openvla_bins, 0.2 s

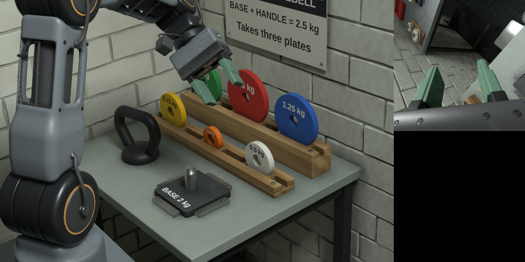R 45 -76 1189, 49 83 -28, -76 56 32, 52. Base. Camera 759, -8 -89 -46

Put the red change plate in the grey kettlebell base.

134 124 148 164 163 144 140 128 128 128
